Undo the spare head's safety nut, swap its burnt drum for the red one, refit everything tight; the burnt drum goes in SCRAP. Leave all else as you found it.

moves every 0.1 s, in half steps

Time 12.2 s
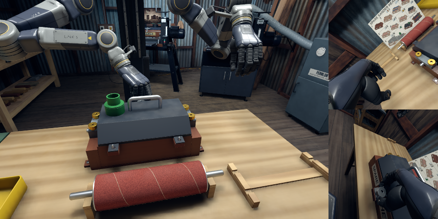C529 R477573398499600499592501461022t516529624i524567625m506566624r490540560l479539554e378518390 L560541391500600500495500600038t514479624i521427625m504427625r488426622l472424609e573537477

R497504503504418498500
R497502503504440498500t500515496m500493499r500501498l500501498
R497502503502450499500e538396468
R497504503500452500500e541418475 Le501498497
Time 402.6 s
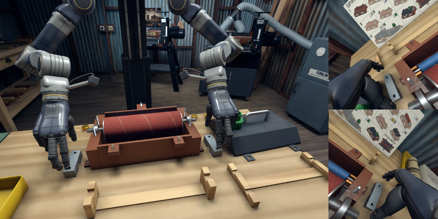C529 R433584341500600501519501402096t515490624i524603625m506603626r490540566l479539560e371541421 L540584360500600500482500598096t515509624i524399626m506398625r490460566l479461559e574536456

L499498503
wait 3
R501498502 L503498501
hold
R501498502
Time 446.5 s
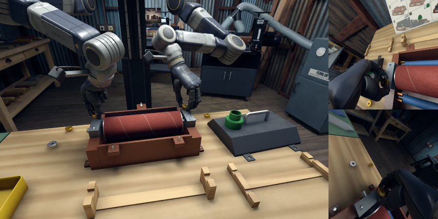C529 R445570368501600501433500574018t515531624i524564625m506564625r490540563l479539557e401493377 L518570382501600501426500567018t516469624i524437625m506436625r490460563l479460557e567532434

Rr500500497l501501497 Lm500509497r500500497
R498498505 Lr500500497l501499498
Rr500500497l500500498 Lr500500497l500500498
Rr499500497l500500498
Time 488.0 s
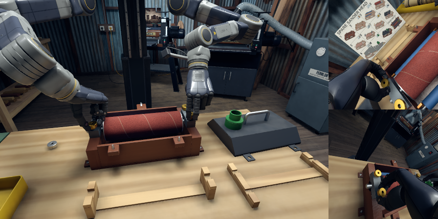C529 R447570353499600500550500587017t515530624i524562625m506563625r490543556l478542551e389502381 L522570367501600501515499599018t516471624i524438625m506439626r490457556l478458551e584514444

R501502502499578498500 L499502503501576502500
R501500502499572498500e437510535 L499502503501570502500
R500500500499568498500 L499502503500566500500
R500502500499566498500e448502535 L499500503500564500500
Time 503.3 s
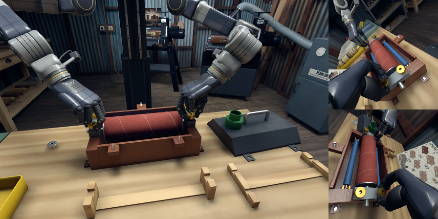C529 R447571353499600500594501467018t514530624i524563625m505563625r490542556l478541551e362487397 L522570367500600500600500505018t514469624i524437625m506436625r490458556l478458551e578518436

R499498503498530501500e523442483 L499498503500530500500r499498499
R499498503500530500500 L499498503500530500500
R499498503500532500500 L501500502500532500500t500488496r500499500
R500498504500532500500e527460488 L501498502500532500500
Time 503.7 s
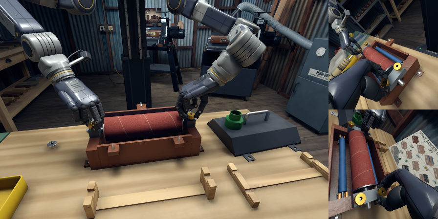C529 R447571353499600500584501446018t515531624i524564625m505563625r490543556l478542551e368473393 L522570367500600500598500481018t515469624i524437625m506436625r490457556l478458551e574516429

R501500506502534499500e493522503 L499498503499534498500
R500498504500538500500 L498498501499536498500
R499498503500540500500 L498498501500538500500
R501498502500540500500 L499498503500538500500t500490497i499506498m500505498e473482464
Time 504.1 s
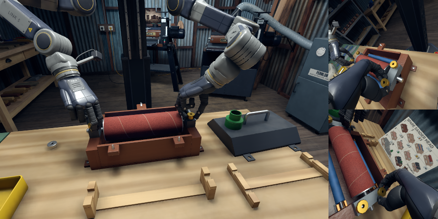C529 R447571354500600500566501425018t514531624i524564625m505563625r490543556l478542551e364482395 L522570367500600500589500455018t515470624i524437625m506436625r490457556l478458551e570515423

R502498504500540500500 L499500503500538500500t500488497m500506498
R502500504500560500500 L501500502500558500500t500490497i499505498m500505498
R502498504500590500500t505515495e535580475 L499500503499588498500t500489497e439470438
R501498502500606500500 L498500501499604498500t500490497
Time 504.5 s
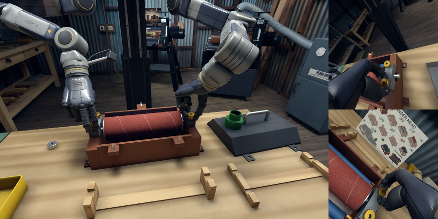C529 R447571354500600501524501403018t514531624i524564625m505563625r490543556l478542551e366497394 L522571367500600500559500419019t515470624i523437625m506437625r490457556l478458551e562510413

R503498501498608501500e587564450 L498498501500608500500t500488497
R503498503499602503500e593540449 L499498503500602500500t499487496i499507498m500506497e447470460
R503498503501590502500e588528461 L499498503498590501500t499485495i499508498m500507497e465460470
R503498503501560502500e557542485 L499498503500560500500
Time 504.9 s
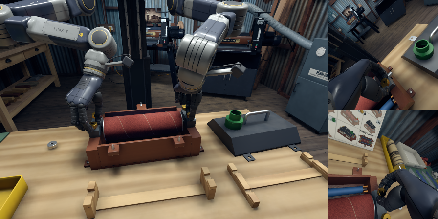C529 R448571353500600500451500413018t516530624i524563625m505563625r490543556l478542551e384508385 L522570367500600500487500401018t515469624i524437625m506436625r490457556l478458551e551502404

R502498504501524502500e524558509 L499498503500524500500
R502498504e508566523
R502498504500500500500e507568530 Lt499489497i499506498m500506498
Rt502515495e510566533 Lt499491498i499505499m500505499
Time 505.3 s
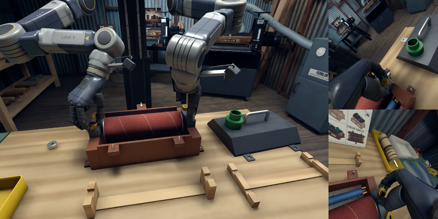C529 R448571353500600500442500419018t516530624i524563625m505563625r490543556l478542551e387522389 L521570367500600500477500403018t515469624i524437625m506436625r490457556l478458551e550501403

Re515562533 Lm500505498
Rt502514496e517558534
R502498504500478500500t501507499i499496499m500497499e494536531 L499500503500478500500t500496499i500503499m500503499
R502498504500444500500t501500500i500501500m500501500 L499500503500444500500t500500499i500500499m500499500
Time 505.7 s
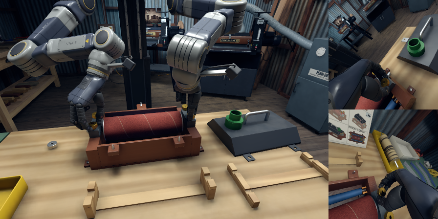C529 R448571353500600500447500415018t515530624i524564626m505563625r490543556l478542551e387533396 L522570367500600500483500401019t514470624i524436625m506436625r490457556l478458551e550502403

R501498502500416500500t500499500i500502500m500502500 L500500504500416500500t500502500i500498500m500499500e531514519
R499498503500400500500t500497500i500502500m500503500e405462536 L502500504500400500500t500503500i500497500m500497500
R499498503500392500500t500497500i500503500m500503500 L503498503500394500500
R500500504502390499500i500502500m500502500e415434536 L503498503500392500500
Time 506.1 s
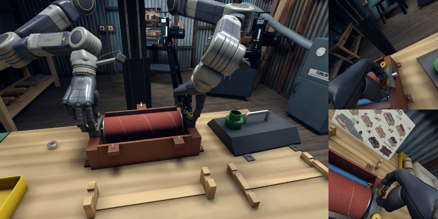C529 R448570353499600500516500401024t516527624i524567626m505566625r490543556l478542551e369526404 L521571367500600500552500415025t514473624i524434625m506433625r490457556l478458551e560506410

R500500504502400499500t500499500i500502500r500498502l500499501 L502498504500400500500t501501500i500499500r500501502l500500502
R498498501499414498500m501501500r500497503l500500503 L502498504500414500500t501501500i499499500r500502506l501502505
R497498499501424497500r500499506l501498505 L502498504500424500500r500501504l501503506e548522562
R497498497502430499500r500501504 L502498504498428501500r500503504l500501503
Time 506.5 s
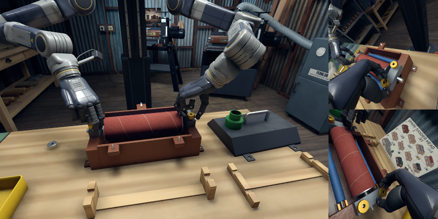C529 R448571354499600500575501434027t515526624i524569626m506568625r490540559l478541554e358511406 L522570367501600501594499467027t515474624i524432625m507432625r490459560l478460555e573511425

R497498497500432500500r500500504l500500502e506488489 L500500504498432501500i500499500r500502504l500500502e539512557
R500498500499434498500t500499500r500500502l500500502 L499500503500434500500t500501500l500500502
R501500502500428500500r500500502 L500498504500430500500
R501500502500416500500r500500502 L500498504500418500500r500500502e530502561
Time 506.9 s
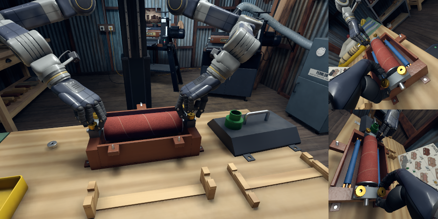C529 R447571353499600500598501480028t515525624i524569626m506568625r490541563l478540557e361511403 L522570367501600500598499519028t515474624i524432625m507432625r490461564l478460558e581514438

R501498502502408499500r500500502l500500501 L501500502500410500500r500499502l501500501
R501498502499414498500r500500502l500500501 L501500502501414502500
R501498502499422498500e558492450 L499498503501422502500e513498529
R501500502500424500500 L497498503500424500500l500501501
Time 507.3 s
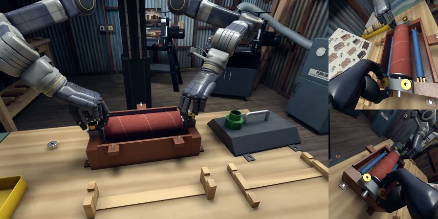C529 R447570353500600500590500543028t515525624i524568626m506568625r490541566l478540558e372512393 L522571368500600501567499574028t515475624i524432625m507432625r490460566l479460559e586513448

R500498500500424500500l501499501 L497498503500424500500
R498500501498424501500e569478454 L497498503500424500500
R501500502498420501500e575466453 L498500501500420500500
R501500502499408503500 L500500500500406500500
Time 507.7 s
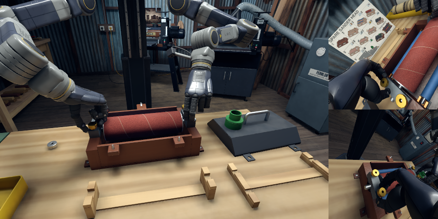C529 R448571353500600499551500586028t515525624i524568626m506567625r490541566l479539559e387507383 L521571368499600501516499599028t515475624i524432625m507432625r490460566l478461560e583520448

R501498502501396502500e597472463 L500498500499394498500
R501498502500392500500 L500498500499390498500
R501500502500396500500 L500498500499394498500
R499500503500406500500e556478488 L498500501502404499500e422530430
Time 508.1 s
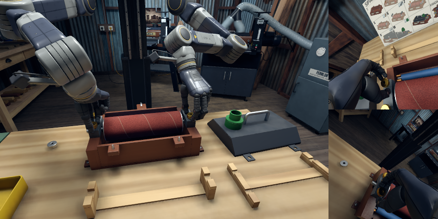C529 R448570353500600500474500597028t515525624i524569626m506568625r490541566l479539559e404502377 L521570367498600499440499580028t515475624i524432625m507432625r490460566l478461560e568533436

R499498503500428500500t500505500i500494500m500495500 L497500503502426499500t500496500i500504500m500505500
R499498503498464501500 L497500503501464497500
Ri500494500m500495500 Li500504500m500505500
R499500503500502500500t500504500i500499499m500501500 Lt500497500i500504500m500500499
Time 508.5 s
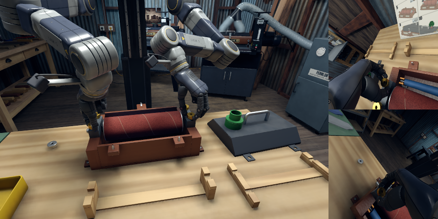C529 R448570353500600500444500583021t515529624i524565626m506564626r490541566l479539559e408499376 L521570367499600499417500556022t515471624i524435625m507435626r490460566l478461560e560535429

Rt500504499i499495499m500498499 Lt500497500i500499500m500499499
Rt500510497i499492498m500494498r500500497l500500498 L499500503t501500500i500501500m500503499
Rt501515495i498489497m500491497 Lt501494499i499504499m499507499r500500498l501500499
Rt501515495r500500497l501500497 Lt501489497i499508498m499509498r500500497l501500497
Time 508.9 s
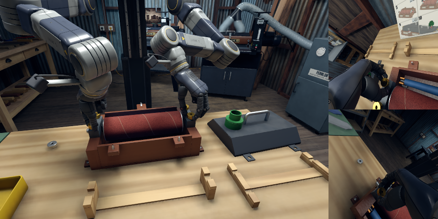C529 R448570353500600500445500583018t515530624i524564626m506563625r490541564l479539558e409499376 L521570367499600500417500556021t515470624i524435626m506435626r490460566l479461559e560535429

R499498503500502500500t502516495i498489497m499491497r500500497 L499500503500502500500t501485495i499509497m499509496
R498498501500528500500r500500497l501501498 L499500503500528500500r500500497l501500497
R498498501500562500500r500500497l500500498 L501500502500562500500r500500497l501499497e553482540
R499498503497588499500r500500497l500500498e458518508 L501498502500588500500
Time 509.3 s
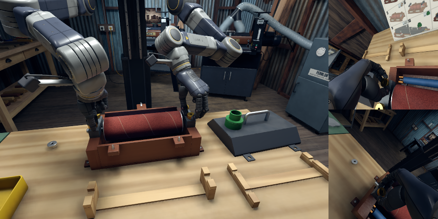C529 R448570353500600500465500594018t515531624i524563626m505563625r490540561l479540555e406501377 L521570367499600500432500574018t515469624i524437625m506437625r490460562l479461556e566534433

R499500503497602499500 L499498503500602500500m500507498r500500497l500500498
R498500501500604500500r500501497l500501498e427522522 L499498503500606500500l500500498e571454571
R498500501500604500500 L500500504501604502500r500499497l500500498
R499500503500594500500e417518535 L500500504501596502500e551432534
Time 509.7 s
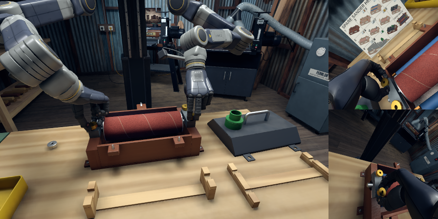C529 R448571353499600500541501591017t515530624i524563626m505562625r490541558l479540553e390506382 L522571368500600501504499600018t516469623i524436625m506436625r490460559l479460553e580523447

R497498503499582498500m500493497r499501499l500501499 L499500503499584503500t500486496r500499498l500499499
R497498503499576498500 L499500503499576503500
R499500503500574500500e438512543 L499498503501574502500e513448485
R499498503500572500500r500501499l500501499 L501498502500572500500r499499499l500499499
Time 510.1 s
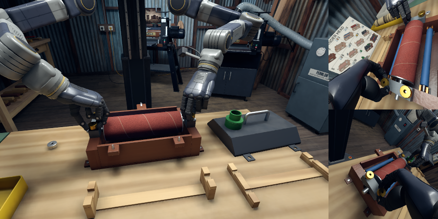C529 R448570353500600500586500551018t515530624i524563626m506562625r490542557l478541552e374509390 L522570368500600501560499580018t515469624i524436625m505436625r490459557l479459552e586510448

R499498503500572500500 L501500502500572500500
R499498503500578500500e447498544 L501498502498580501500e484504459
R499500503498586501500 L499498503498588501500t500487496i498508498m501508497r500498499
R499500503498586501500 L498498501500586500500e469502435
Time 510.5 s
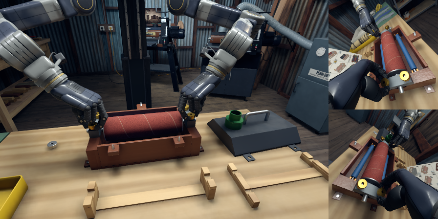C529 R447571353499600500600501494018t515530624i524563626m506563625r490543556l478542551e362509400 L522570367500600500595500532018t515469624i524436625m506436625r490458556l478458551e583510440

R499498503500576500500 L498498501500576500500
R499498503500568500500e483480512 L499498503500570500500
R500500504500566500500 L499498503500566500500
R500500504500568500500 L499498503500566500500e459486439
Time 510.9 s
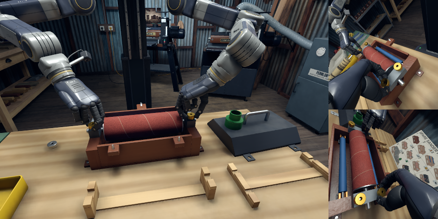C529 R447571353499600500583501443017t515530624i524563626m506563625r490543556l478542551e358505404 L522570367500600501598500478018t515469624i523437625m507436625r490457556l478458551e576510427

R500498504500568500500 L499498503500568500500
R500500504500570500500 L499498503499570498500
R502500504500584500500 L499500503497584499500e438480436
R502498504500600500500 L499500503498598501500
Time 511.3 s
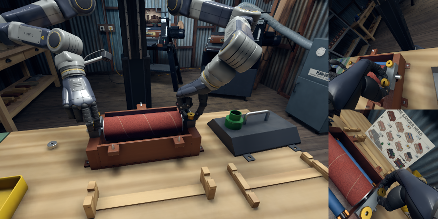C529 R448571353500600501540501408018t514530624i524563626m506563625r490543556l478542551e362515404 L522570367500600500570500429018t515470624i523437625m507437625r490457556l478458551e565506415

R502498504498608501500 L499500503500606500500e424474438
R502498504499610503500 L498498501499608498500
R502498504501602502500e603544456 L499498503499600498500
R502498504501582502500t503514496i499492497m500494497 L499500503500580500500t499488496i499506498m499505498
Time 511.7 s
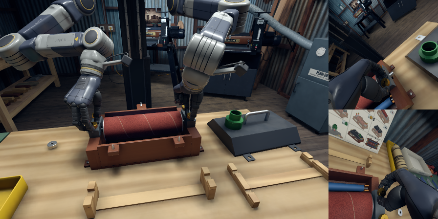C529 R448570353501600500463500407018t514530624i524563626m506563625r490543556l478542551e381528396 L521570367500600500500500400018t516470624i523437625m507437625r490457556l478458551e552501404

R502498504501522502500t501505499i500497499m500497499 L499498503500520500500t500495499i500502499m500502499
R500498504501456502500t500499500i500501500m500501500e461482511 L499498503499454498500t500501500i500499500m500499500e512506508
R500498504501414502500t500498500i500502500m500502500 L499500503499414498500t500502500i500498500m501498500
R500500504503396501500t500497500i499503500m500503500e407452537 L502500504500398500500t500503500i499497500m500497500e551522536
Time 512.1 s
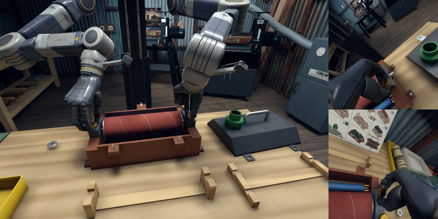C529 R448570353500600500481500402021t514528624i524565626m505565625r490543556l478542551e376526398 L521570367501600500519500402022t515472624i524434625m507435625r490457556l478458551e554502406

R499500503503392501500t500497500i500503500m500503500 L503500503498392501500
R499500503500392500500e424428532 L503500503498392501500i500499500e574522561
R499500503500404500500i500503500r500499502l500499501 L502498505501406502500t500501500m500499500r500502503l500501503
R498498501502420499500r500500503l501498503 L502498504501420502500m500498500l500501504
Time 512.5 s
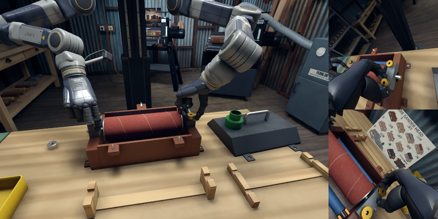C529 R448571354498600500556501417027t514526624i524568626m505568626r490542556l478542551e360511404 L522570367500600500583500444026t515473624i523433625m507433625r490457556l478459552e569507418

R497498499501430497500t501500500i500501500m501501500r500499504l501497504 L501500502500428500500i500499500m500499500r500501502l500501503e545514556
R497498499501434497500l501499505 L501498502500432500500r500501505l501502503
R497498499500436500500r500498504 L500498504500436500500r500501505l501501503
R499498498500436500500l500500503 L500500504500436500500t500501500r500500504l501501503e533506553
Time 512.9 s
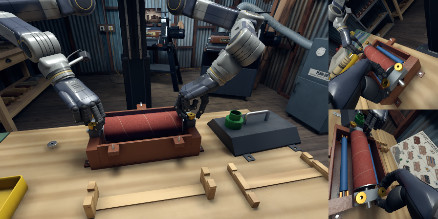C529 R447571354499600500590501456028t515526624i524569626m506568626r490541561l479540556e358502402 L522570367500600501600500493027t515474624i523432625m507432625r490459562l478461556e578510431

R502498499499430498500r500499503e523542487 L502500504500432500500r500500502
R503498501499418498500r500500502l500500502 L502498504500420500500r500500502l500500502
R502498504500412500500r500500502 L499498503500414500500r500500502
R502498504500418500500r500500502 L499498503500418500500r500500502e522470534
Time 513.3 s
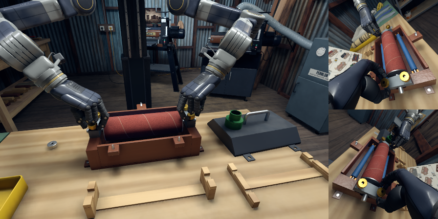C529 R447570353499600500599501513028t515526624i524569626m506568626r490540564l478539559e365509397 L522570367500600501587499550028t515475624i523432625m507432625r490459565l478461559e585509443

R501500502500426500500i500500499 L499500503500426500500e514478522
R498500501500428500500 L497500503500430500500e502524523
R498500501500426500500 L495500504500426500500e485578529
R501498502500422500500 L499498503500420500500e470594520
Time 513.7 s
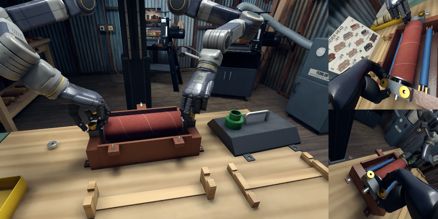C529 R447570353500600500577500564028t515526624i524569625m506568626r490540566l478540559e378508388 L521571368500600501548499588028t515475624i523432625m507432625r490459566l478461559e586514449

R501498502501416502500 L502498499500414500500
R501500502499404503500e594478455 L502498499499404498500
R501500502498396501500t500505500i500497500m500495500 L500498500499394498500t500496501i500504501m500505500
R500500500500392500500e591476472 L500500500499390498500
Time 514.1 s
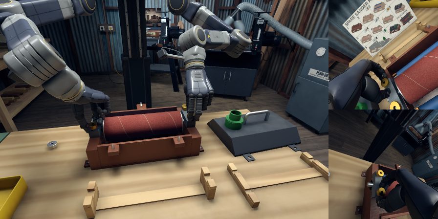C529 R448570353500600499516501599026t515527624i524568625m506567625r490540566l478540559e396504379 L521570368499600500479499598027t515474624i523432625m507433625r490459566l478461559e575530445

R499500503500394500500i500497500m500495500 L498500501502392499500t500496500i500505500m500506500e421540422
R499498503500404500500t500501500i500496500m500500499 L497500503502402499500t500494500i500507500m499500500
R499498503500434500500t500504499i500499500m500497499 L497500503501434497500t500499499i500507499
R498498501498502501500t501511497i499496499m500494498r500501498l501500498 L498502505503500497500t502494498i500503498m499504498e499496492
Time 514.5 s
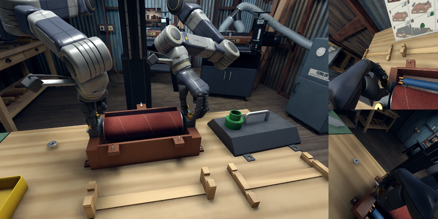C529 R448570353501600500450500587021t515529624i524566625m506565625r490540566l478540559e408500376 L521570367498600499422500562021t514471625i524437627m506434626r490459566l478461559e561537432

R496500502498562501500t501517495i499494498m500491497r500500497 L500502504504560498500t503488496i499506497m500508497r500500497l501500498e548480533
R496500502500594500500i499493498r500500497l501500497e454518510 L500500504502592499500t503483495i498509497m500509497
R497498503500608500500i499493498m499490496r500500497 L500498504500606500500t501486496i498508498m500507498r500500497l501499497
R497498503500612500500t503515495r500500497l500500498e417524526 L500500504500610500500t500484495i498509497r500500497e572448566
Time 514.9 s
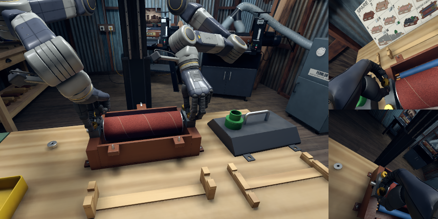C529 R448571353499600499508501600018t514531624i524565625m507564625r490540562l479540556e398503379 L522570367500600501471499596018t516470624i524437626m506437625r490459563l479461557e574531443

R497498503499608498500t503516495r500500497l500500498 L497500503500606500500t499484495i498511497m500507497l501500498
R497498503499596498500r500500497l500500498e415522540 L500500504499596503500m500508497r500500497l500500498
R499498503501588497500 L500500504499586503500l500500498
R500498504501584497500r500501498l500501498e430516545 L502500504500580500500r500500497l500500498
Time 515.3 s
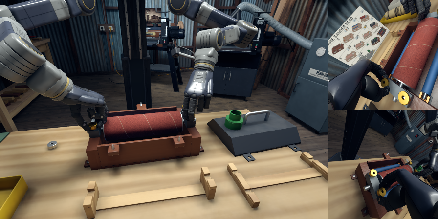C529 R447571353499600500573501569018t514531624i524565625m506563625r490540559l479540554e380508387 L521570368500600501543499590018t515469624i524437626m506436625r490459560l479460554e584517450

R500498504499580498500 L501500502500576500500
R500498504499576498500e440506547 L501500502501576502500r500499497l500499498
R500498504499578498500r500501499l500501498 L501498502501578502500
R500498504500584500500e449488543 L501500502500584500500
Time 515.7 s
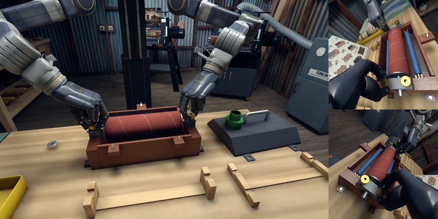C529 R447571353499600500599501516018t515531624i524565625m506563625r490541557l478541552e366509397 L522570367500600501585500552018t515469624i524437626m506436625r490459557l478459552e584513445

R500498504500584500500e457464530 L501500502500584500500
R500498504499574498500r499501499 L498498501500574500500r499499499l500499499
R502498504499564498500e486450502 L498498501500564500500
R502498504500558500500e496442491 L501498502498558501500
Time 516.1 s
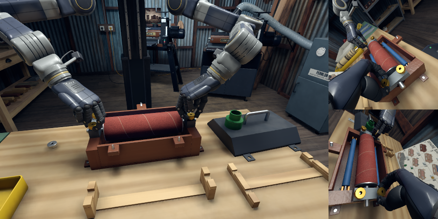C529 R447571353499600500592501460018t515531624i524565625m506563625r490542556l478542551e359500402 L522570367500600501600500498018t515470624i524438626m506437625r490458556l478458551e578513433

R502498504500556500500 L501500502498558501500
R502498505500558500500 L501500502499560498500
R502498505500560500500 L498498501499560498500
R502498504500562500500 L498498501500560500500
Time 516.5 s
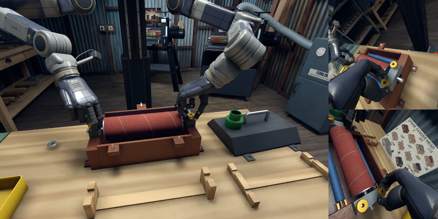C529 R447571354499600500567501425018t514531624i524565625m506563625r490542556l478542551e359499401 L522570367500600500589500454018t515470624i524438626m506437625r490458556l478458551e571511422

R502498504500578500500e527570492 L499500503500574500500e448476438
R503498503500598500500 L499500503497594499500
R503498503500608500500e576574459 L498500501497606499500
R503498503498610501500 L498500501499608498500e430470446
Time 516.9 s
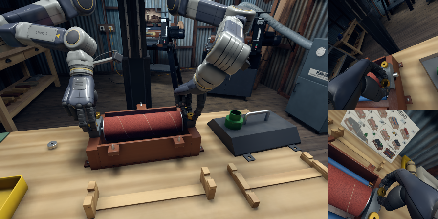C529 R447571354500600501505501400018t514531624i524564625m506563625r490542556l478542551e369515397 L521570367500600499541500409018t515470624i524438626m506438625r490458556l478458551e559506409

R503498501498602501500 L498498501500602500500
R503498501501592502500e593540467 L498500501500590500500
R502498504501560502500 L498500501499558498500
Rt504515495m500492497r500501499 Lt499485496i499509497m500506498r500499500
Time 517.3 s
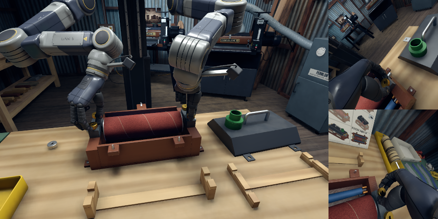C529 R448571354500600500444500417018t513531624i524564625m506564625r490542556l478542551e386524391 L521570367500600500480500402018t516470624i524437626m506437625r490458556l478458551e550501403

R501498502501502502500t502507499i500497500m500496499 L499498503498502501500t500493499i499504499m500503499
R501498502501496502500t500499500i500501500m500500499r500499500 L499500503498496501500t500501500i499500500m500500499r500501500
Rt500498500i500502500m500501500r500499500 Lt500502500i499498500m500499500r500501500
Rt500497500i500503500m500503500 Lt500503500i500497500m500497500
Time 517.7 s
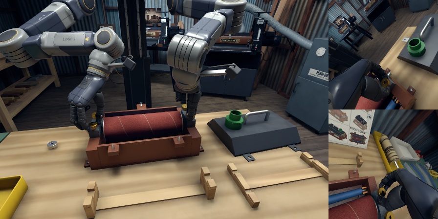C529 R448570353500600499445499417021t513529624i524566625m506565625r490542556l478542551e386524390 L521570367500600500480500402021t516472624i524436626m506436625r490458556l478458551e550501403

R499498503502500499500 Lt500504500i500497500m500496500
Rt500498500i500501500 Lt500503500i500497500
R499500503t500498500i500499500m500501500r500500501l500500501 Lt500501500
Rt501498500i500499500r500500503l500499503 L501498502500498500500i500498500r500502502l500501501
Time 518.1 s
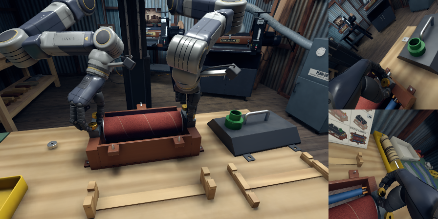C529 R448570353500600500445500417025t513527624i524567625m506567626r490542556l478542551e386524390 L521571367500600500480500402028t516475624i524432626m506432625r490458556l478458551e550501403

R499500503500476500500i500501500r500499503 L501498502500474500500i500499499r500501506l501502505
R499498503500440500500i500501500r500499506l501498505e445474514 L502498504500440500500i500500499r500501505l500502504e514512511
R497498503500414500500m501501499l501499503 L502500504500416500500t499500500r500500504l501502504
R497500503500400500500t501500500e410450538 L502498504500400500500r500500502l501501504e549520535
